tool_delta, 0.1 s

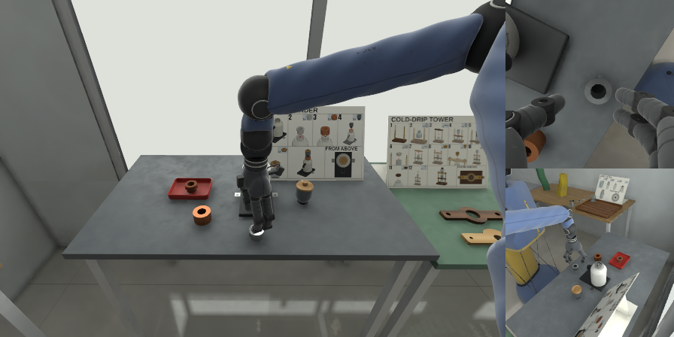R 2 503 527, -3 100 3, 38 4 -93, 66, tips 0 -45 177, 15 43 178, -15 44 178. Base. Camera 584, 0 54 84, 100 0 0

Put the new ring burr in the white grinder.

R505510512496501509501t500500500i500499500m500500500 B500500500
